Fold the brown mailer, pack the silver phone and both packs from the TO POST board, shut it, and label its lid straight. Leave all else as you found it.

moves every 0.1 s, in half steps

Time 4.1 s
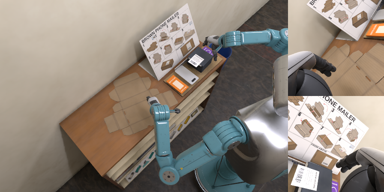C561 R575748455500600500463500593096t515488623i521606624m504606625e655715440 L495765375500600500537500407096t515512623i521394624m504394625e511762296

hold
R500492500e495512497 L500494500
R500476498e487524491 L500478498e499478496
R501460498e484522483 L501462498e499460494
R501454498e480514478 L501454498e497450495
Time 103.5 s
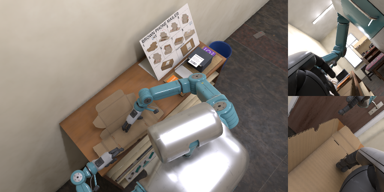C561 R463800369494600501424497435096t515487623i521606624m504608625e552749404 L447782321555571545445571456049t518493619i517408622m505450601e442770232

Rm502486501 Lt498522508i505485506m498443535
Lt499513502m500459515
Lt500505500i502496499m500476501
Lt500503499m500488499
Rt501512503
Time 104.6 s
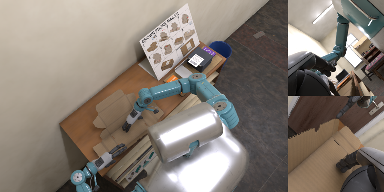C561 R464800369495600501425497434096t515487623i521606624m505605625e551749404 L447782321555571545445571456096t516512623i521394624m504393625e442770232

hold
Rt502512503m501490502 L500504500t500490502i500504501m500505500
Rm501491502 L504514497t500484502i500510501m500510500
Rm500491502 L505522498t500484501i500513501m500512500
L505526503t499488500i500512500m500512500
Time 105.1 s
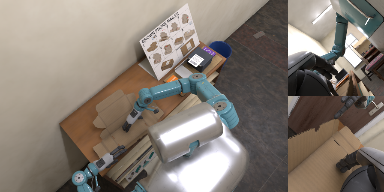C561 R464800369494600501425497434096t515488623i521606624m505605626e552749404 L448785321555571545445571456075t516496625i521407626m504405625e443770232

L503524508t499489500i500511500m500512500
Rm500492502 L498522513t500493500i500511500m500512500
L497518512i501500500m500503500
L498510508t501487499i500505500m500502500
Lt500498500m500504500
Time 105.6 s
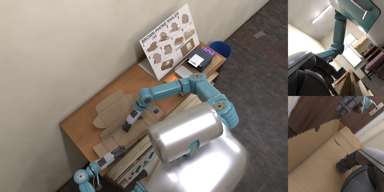C561 R464800369494600501425497434096t515488623i521606624m504605626e552749404 L448789323555570545445571456051t516482624i521418626m504416625e444772234

Li500504500
Rm500493501 L493500506i500502500m500504500
L485500517
L480498528
Rt503512503 L478498532
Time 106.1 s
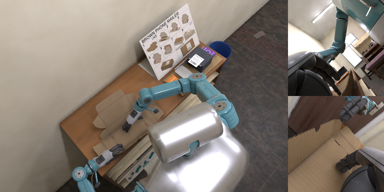C561 R464800369495600501425497434096t515488623i521606624m504605625e551749404 L445789326555571545445571456050t516486625i521421626m504421625e442772238

L479498534
Rm501494502 L484496534
L489496537t498499500
L495496538
L500496538
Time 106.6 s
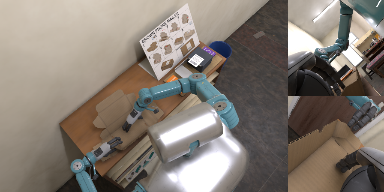C561 R464800369495600501425497434096t515488623i521606624m504606625e551749404 L443788335555571545445571456050t516486625i521421626m504421625e439772247

Rt503511502 L507496537t497499500
Rt503510502 L515498534t497499499
Rt503509502m500494502 L522500528
Rt503508502 L528502524
Rt503507501 L530506521
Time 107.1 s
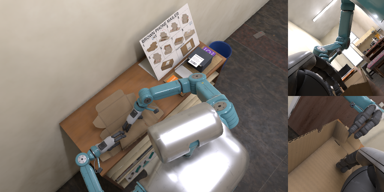C561 R464800369495600501425497434096t515488623i521606624m504606625e552749404 L448787343555571545445571456050t514486624i521421626m504421625e440774252

Rt503506501m500495502 L531510515t500499500
Rt502505501 L532510506
L522508501
L495498506t501499501
L470492508t502500501
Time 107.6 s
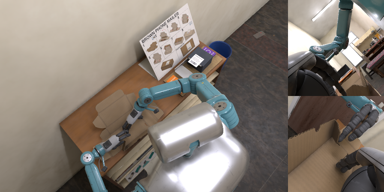C561 R464800369495600501425497434096t515488622i521606624m504606626e552749404 L452788345555571545445571456050t514485624i521421626m504421625e442775252

Rt503505501 L453492500
L443496489
L435496483
Rm500495501 L429498482
L419500484
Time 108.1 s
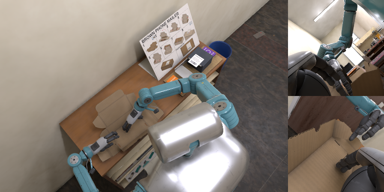C561 R464800369495600501425497434096t515487622i521606624m504606625e552749404 L436787341555570545445571456050t515486625i521421626m504421625e436771255

L420502491503504504500
Rm500496501 L436504514510512511500
L451506534516520518500
Rm500496502 L455508543518524522500
L462508542517522519500
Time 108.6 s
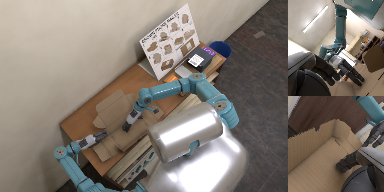C561 R464800369495600502425497434096t515487622i521606624m504606625e551749404 L421788347553571546431568474050t515486625i521421626m504421625e426762270

Rt503505501 L477510544513516515500
L494510541508508511500
L512510530
L524508516496498498500
Rm499496501 L525504494491490491500
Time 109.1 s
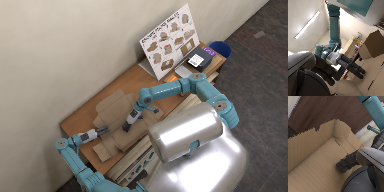C561 R464800369495600501425497434096t515488622i521606624m504606625e551749404 L423790354552572546427566480050t515486625i521421626m504421625e425757281

L525498481486484487500
L526494477484482483500
L531494481484482482500
Rm500497502 L532494489485484484500t501500499
L534494498488486488500e519522460
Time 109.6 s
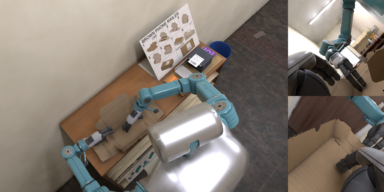C561 R464800369495600501425497434096t515487622i521606624m504606625e551749404 L431788349554571545441570460051t514487624i521421626m504421625e431767267

L535496505493490492500
L534498512496496494500t502498500
L533500520
L530502525499500497500
L524506529t502498500
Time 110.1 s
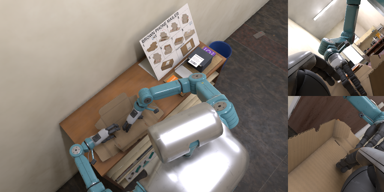C561 R464800369495600501425497434096t515487622i521606624m504606625e551749404 L440787353555571544445571456051t515486624i521421626m504421625e435770265

L519508531
Rm500498501 L511512534
L506510525t500499501
L503500499
Rm499498501 L499492473
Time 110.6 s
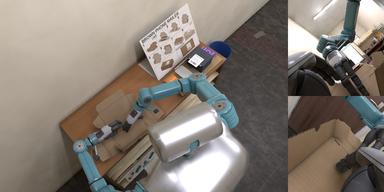C561 R464800369495600501425497434096t515487622i521606624m504606625e551749404 L442788357555571544445571456050t517485625i521421626m504421625e436771269

L486492460t499499500
L474494457
L466496455t499500500
L465490452500500500500t499501500
L458478443
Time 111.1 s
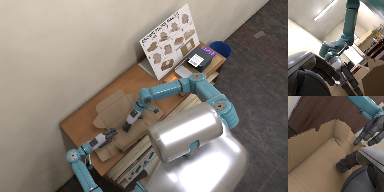C561 R464800369495600501425497434096t515487622i521606624m504606625e551749404 L435786345555571544445571456049t515485625i521421626m504421625e434770260

L461472442496498498500t500505500i500496500m500496500
L472478460489490499500t500506500i500495500m500495500
Rt504505501 L483488479483484499500
Rm500498501 L491494491478480499500
L493496497477478498500
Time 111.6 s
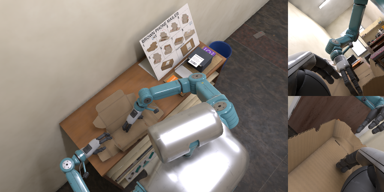C561 R464800369495600502425497434096t515488622i521606624m504606625e551749404 L430781336550576541452564440060t515491625i521416626m504416625e432768249

L495496497475478497500e494488466
L495496497475478497500
L495498497477478498500
L495498497481480498500
L496498500489490499500
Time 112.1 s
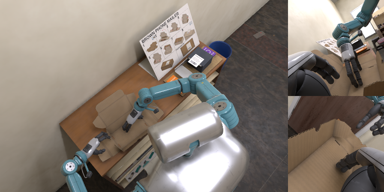C561 R464800369495600502425497434096t515488622i521606624m504606625e551749404 L428780335544583534466551421060t515491625i521416626m504416625e430765241

hold
L499502502500500500500
hold
hold
hold
Rm499498502
hold
hold
hold
Rt503504501
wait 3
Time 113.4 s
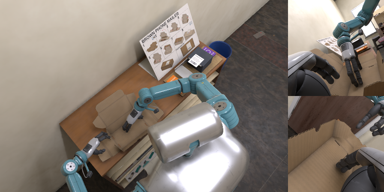C561 R464800369495600501425497434096t515487622i521606624m504606626e551749404 L428780335544583534466550420060t515491625i521416626m504416625e430765241

hold
Rm499498501
hold
hold
Rm500499500
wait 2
Lt500505500i500492499m500497500
Lt499520498i500477495m500484498
Lt499533491i500465488m500470492
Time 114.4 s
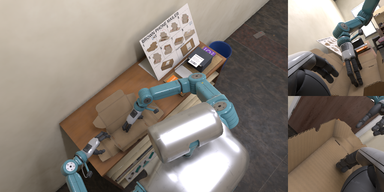C561 R464800369495600502425498434096t515487622i521606624m504606625e551749404 L428780335544583534466550420075t515498625i521406624m504410625e430765241

Rm500499502 Lt500535485i500468485m500464486
Lt499525485i500478487m500471485
Lt500513490i500489492m500483490
Rt504504500 Lt501505495i500495496
Rm499499501 Lt501502497
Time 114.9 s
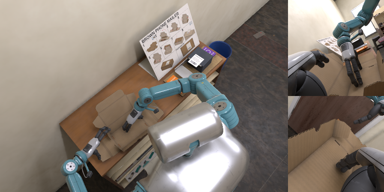C561 R464800369495600502425497434096t515488622i521606624m504606625e551749404 L428780335544583534466550420096t515535608i521371607m504370608e430765241

hold
L497506501495492491500
L496510503491482482500
L498512504490476480500
Rt504505501m499498501 L498512504490474480500
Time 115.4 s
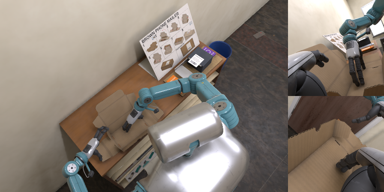C561 R464800369495600501425497434096t515488621i521606624m504607625e552749404 L428782335548580534480549415096t515536606i521370607m504369608e432766239

L499514502489474477500
L499514502489476477500
L498514504491476478500
L498514504491476478500
L499514502489474477500
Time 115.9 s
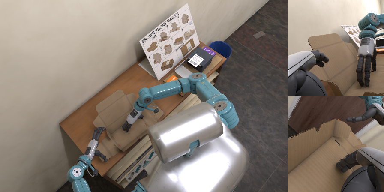C561 R464800369495600502425497433096t515488621i521606624m504607625e551749404 L429785336556573539509541409096t515536606i521370607m504369608e437768234

Rm499497502 L499514502488474479500
L499514502488476479500
L498514504489476477500
L500514504491476478500
L501514503491474478500
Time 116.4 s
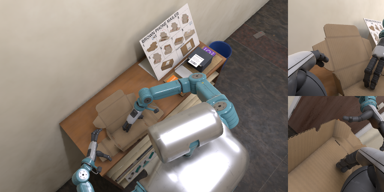C561 R464800369495600501425497433096t515488621i521606624m504607625e552749404 L429788337561566545537526411096t515536606i521370607m504369608e441768230

L499512502489474477500
L499512502488476479500
Rt504505502 L499514502490476480500
L501514503491476478500
Rm500497501 L509520509492484485500
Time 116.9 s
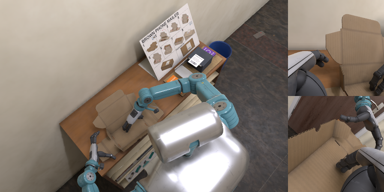C561 R464800369494600501425497433096t515487621i521606624m504606626e552749404 L430791337562558553560508420096t515536606i521370607m504369608e444769227

L518528517496492494500
L521534521
Rt504506501 L524534520
Rt504505501 L522528519
L520520518
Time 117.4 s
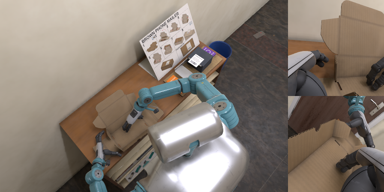C561 R464800369495600502425497434096t516488622i521606624m504606625e551749404 L436798342562557554563505422096t515536606i521370607m504369608e449773231

L516514517
L516512517t500499502i500501502m500502502
L515506516t500496505i500505505m500505505
L512502512498500499500t500494506i500506506m500506506
L509496509495502496500t500494505i500501500m500505504
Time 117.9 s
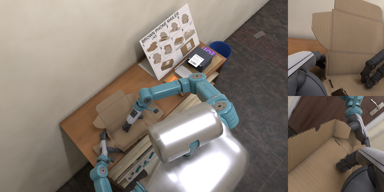C561 R464800369495600502425497434096t516487622i521606624m504606625e551749404 L440800345562557554563505423096t514534610i520372610m504374612e452775233

Rm499498501 L509494509494502495500m500506504
L507492508492500494500t503501498m500506504
L506488507492498494500m500505504
L503486504493500492500i501500500m500505504
L501486503493500492500m500505504
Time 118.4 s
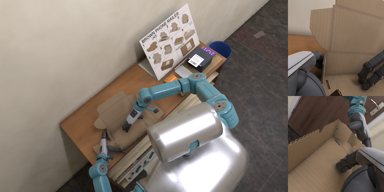C561 R464800369495600502425497433096t516487622i521606624m504606625e551749404 L441798346565557550562497422096t510535607i519372608m504382619e450775235

L499486502492500494500i502500500m500506503
L497488501490500493500m500502500
L497488501492500494500t504494504i501503502m501503500
L498490499494498495500t504490507i500506504m501505501
L496492498495498496500t504490507i500507504m501507501
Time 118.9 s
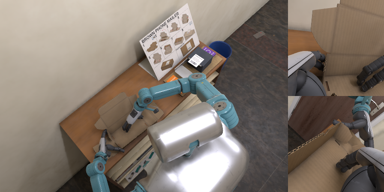C561 R464800369495600501425497433096t516487622i521606624m504606625e551749404 L440796345568557546562488422096t511531610i521374610m503383620e447774236

L497492501t504492506i500506504m501508502
Li500504502m501509502
Li500503502m501509502
Li500503502m501510503
Lt503497502i500504503m501511503
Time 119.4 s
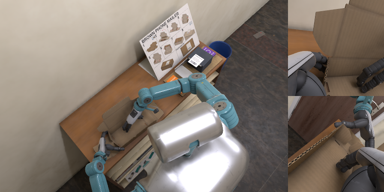C561 R464800369495600501425497433096t515487622i521606624m504606625e551749404 L440795345569557545562487423096t512524616i521382614m503387621e447774237

Lt502495502i500505503m501512504
Rm498498502 L500500500498500499500t501494503i500505503m502512504
Li500504502m502513503
Lt501495502i500503502m502513503
Rm498499501 Lt501495502i500503502m501514503
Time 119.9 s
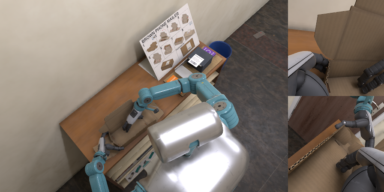C561 R464800369495600501426497433096t515487622i521606624m504606626e551749404 L440794345569557545562486423096t512519618i521388618m503389624e447774237

Lt501495502m501514503
Lt500496502i500503502m501516503
Lt501496502i500503502
hold
Lt501495501i500503501m502516502
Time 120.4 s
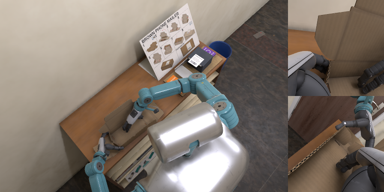C561 R464800369495600501426497433096t515487622i521606624m504606625e552749404 L439794345569557545562486423096t512517620i521390620m503390624e446774237

hold
R504522500500504496500
R502512501500506496500
R499500502499506497500t501513503i500492501m500495500 Lt501496501i500504501m501517502
R498484504501506498500t500511503m500489500
